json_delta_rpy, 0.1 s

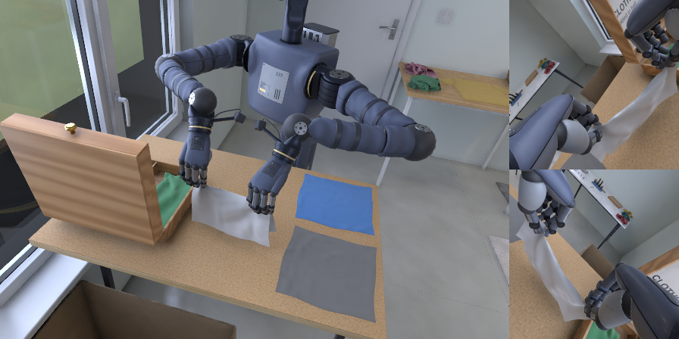R 566 159 979, 0 0 -100, 75 67 0, 0, tips 15 35 123, 21 46 124, 4 45 124, -13 47 122, -28 49 109. L 508 322 978, 0 0 -100, -100 -10 0, 0, tips 16 -44 123, 22 -57 125, 4 -54 124, -13 -51 122, -27 -52 109. Base. Camera 1035 744 1569, -62 -53 -58, -70 71 9

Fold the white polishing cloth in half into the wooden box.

{"right": {"position": {"x": -3.8, "y": -3.1, "z": 2.1}, "rotation": {"roll": 0.0, "pitch": 0.0, "yaw": -1.3}}, "left": {"position": {"x": 2.0, "y": -2.7, "z": 2.1}, "rotation": {"roll": 0.0, "pitch": 0.0, "yaw": -1.3}}}
